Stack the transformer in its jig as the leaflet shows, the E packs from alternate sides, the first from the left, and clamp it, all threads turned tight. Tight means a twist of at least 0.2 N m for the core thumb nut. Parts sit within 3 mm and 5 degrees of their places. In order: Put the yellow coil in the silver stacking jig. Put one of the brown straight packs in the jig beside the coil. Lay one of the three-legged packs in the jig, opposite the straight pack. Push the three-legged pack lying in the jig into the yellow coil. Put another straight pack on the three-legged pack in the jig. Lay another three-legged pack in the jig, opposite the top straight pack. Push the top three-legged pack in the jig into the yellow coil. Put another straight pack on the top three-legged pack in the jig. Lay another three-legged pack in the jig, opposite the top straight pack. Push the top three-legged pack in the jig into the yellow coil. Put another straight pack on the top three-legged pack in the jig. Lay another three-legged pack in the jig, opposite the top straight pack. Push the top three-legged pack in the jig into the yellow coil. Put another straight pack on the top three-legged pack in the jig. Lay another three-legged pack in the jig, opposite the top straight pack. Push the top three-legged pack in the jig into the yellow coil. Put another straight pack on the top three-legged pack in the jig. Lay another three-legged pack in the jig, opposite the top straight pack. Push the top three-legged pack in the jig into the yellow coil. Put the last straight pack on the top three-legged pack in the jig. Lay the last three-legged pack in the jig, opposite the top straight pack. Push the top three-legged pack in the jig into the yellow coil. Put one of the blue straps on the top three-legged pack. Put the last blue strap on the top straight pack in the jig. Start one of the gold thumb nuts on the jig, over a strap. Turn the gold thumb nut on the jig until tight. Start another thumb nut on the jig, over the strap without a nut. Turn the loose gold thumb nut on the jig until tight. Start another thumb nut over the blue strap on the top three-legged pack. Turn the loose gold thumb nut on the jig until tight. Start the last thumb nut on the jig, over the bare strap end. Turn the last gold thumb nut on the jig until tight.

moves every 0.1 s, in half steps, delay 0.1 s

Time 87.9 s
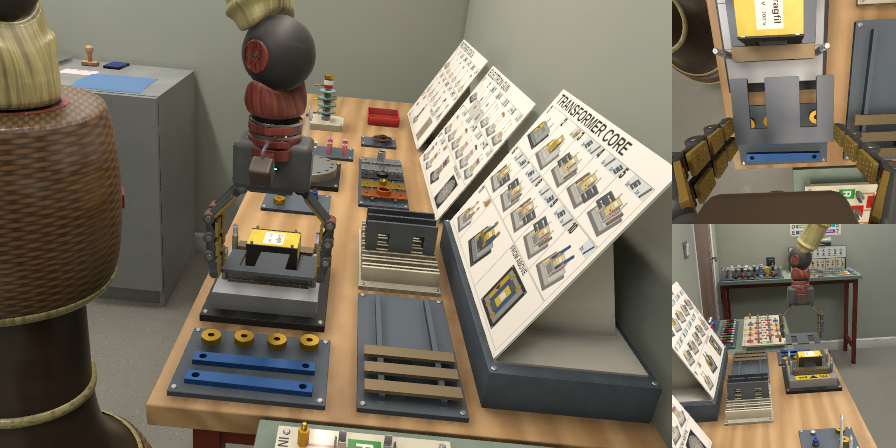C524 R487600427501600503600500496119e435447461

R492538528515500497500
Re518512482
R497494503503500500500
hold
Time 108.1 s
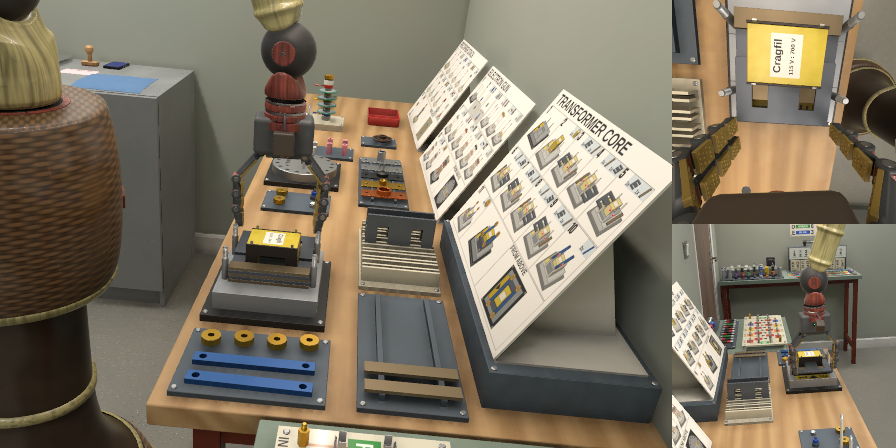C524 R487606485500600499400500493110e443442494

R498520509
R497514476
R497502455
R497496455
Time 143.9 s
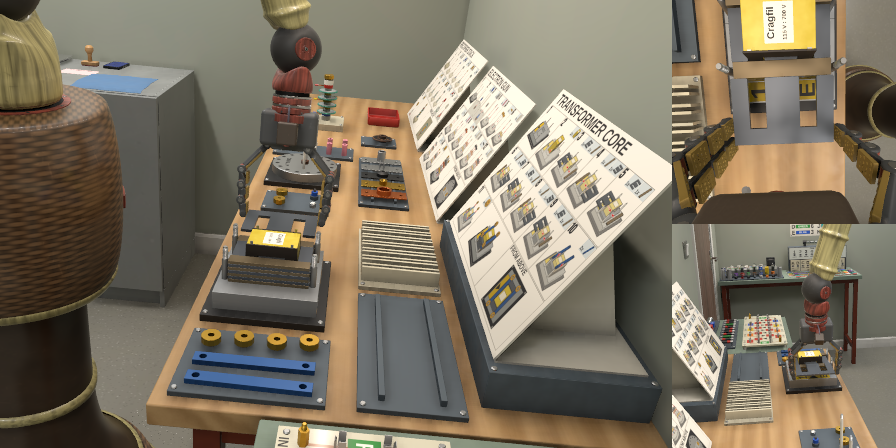C524 R488607492499599483400500504119e444444506

R498500472
R496498470
R496496468
R496496465
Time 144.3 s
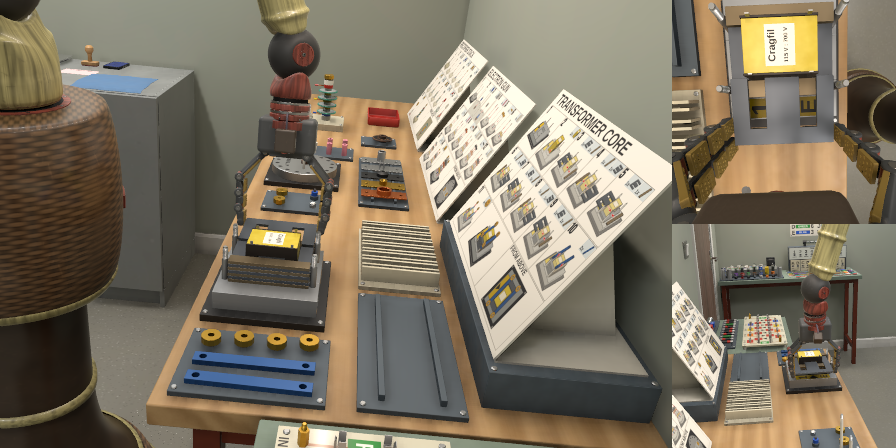C524 R488608486500598483400501504119e445445502

R497496463499500502510
R498496475
R496496489
hold
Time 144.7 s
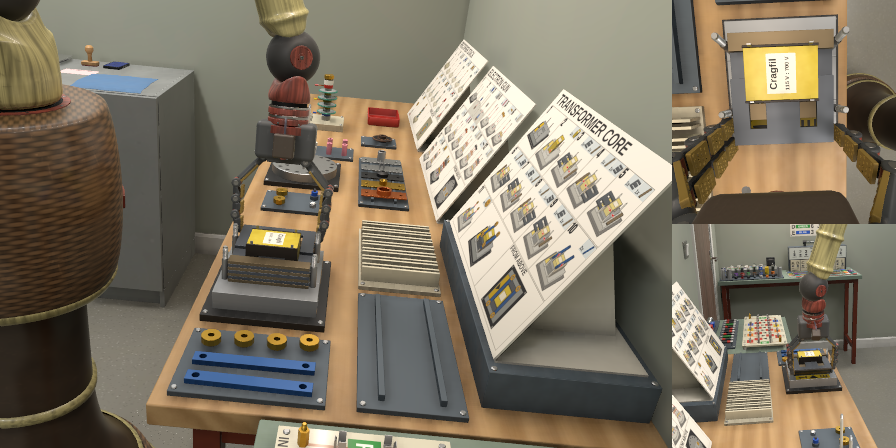C524 R488608479499598482400500504120e445445498

R499496502
hold
hold
hold
R496486507510494501470
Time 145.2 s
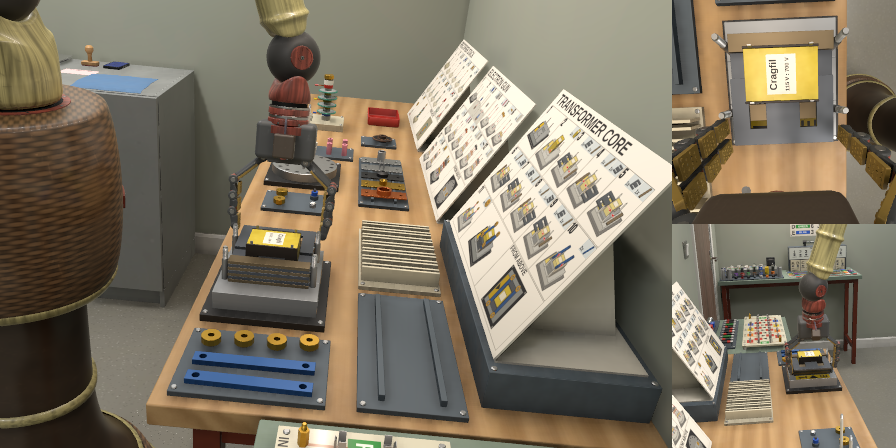C524 R488608479499598482400500504129e445445498

R494476516521486500500
R495470522524484500500
R493474526524486500500
R497486534516492500500
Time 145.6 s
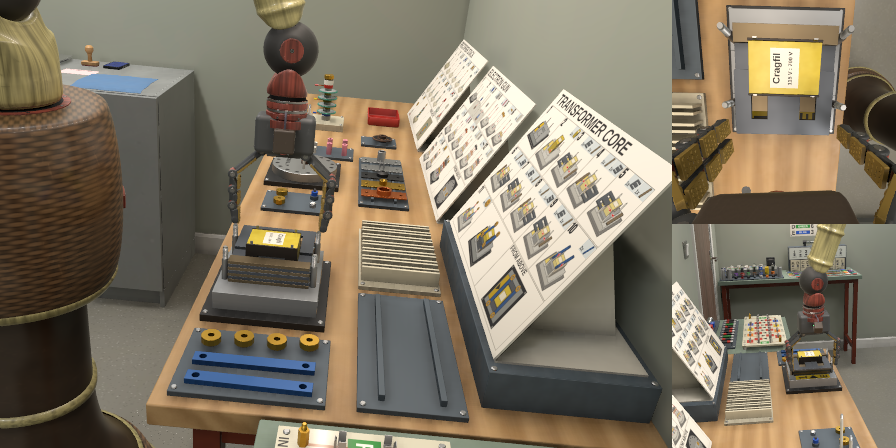C524 R487605482500600492400500496126e442441495

R499500538507496501500
R498514530
R498518509
R495512478
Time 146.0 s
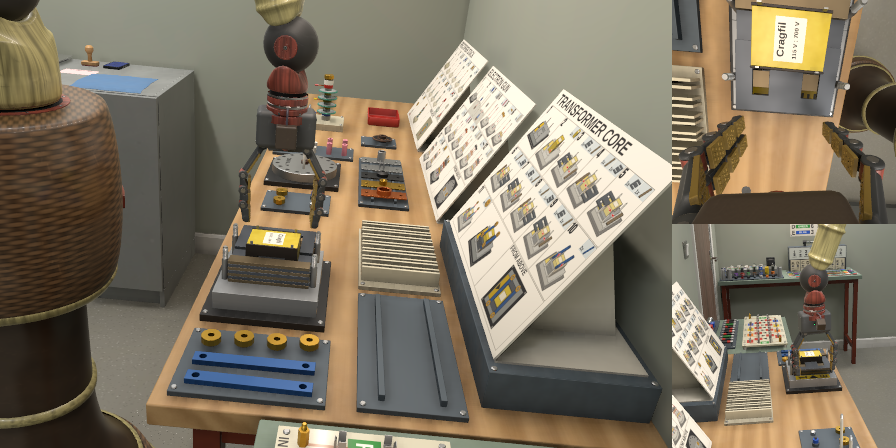C524 R487605488500600499400500492099e442441496

R495502454
R497498455501500498500
R496498468
R496496483
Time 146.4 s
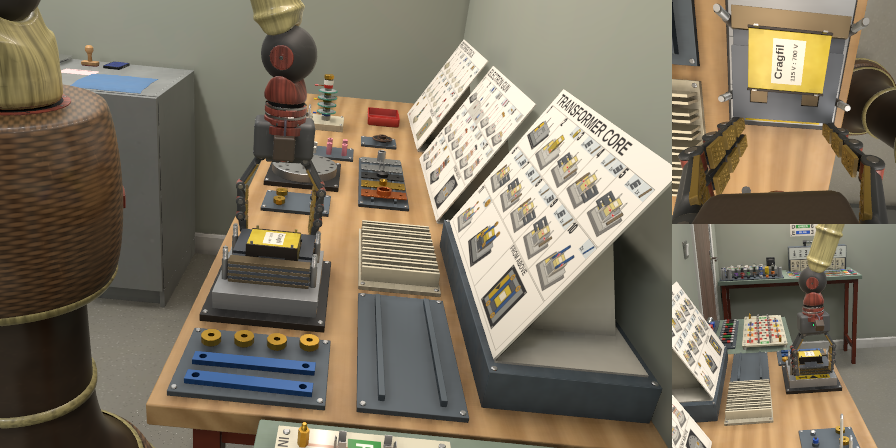C524 R487607482500600500400500492099e443443491

R498496493
hold
hold
hold
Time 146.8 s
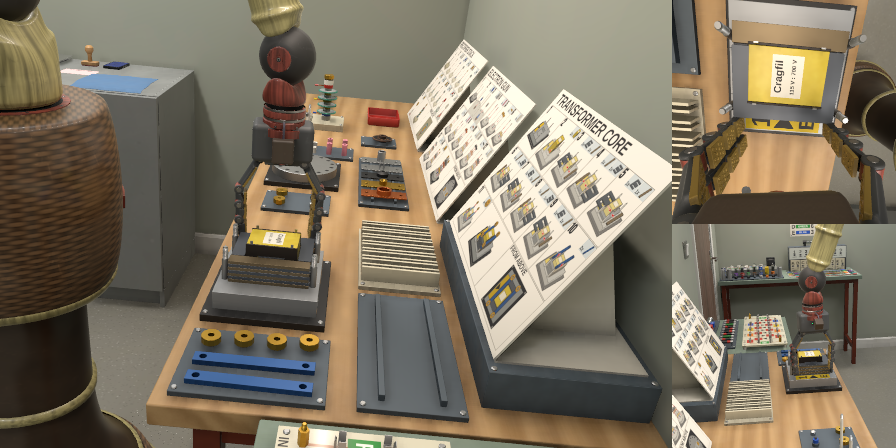C524 R487607479500600500400500492099e443443490

R498460506500500500490
R495426506500494500490
R488422471498474499460
R477448428500454500460
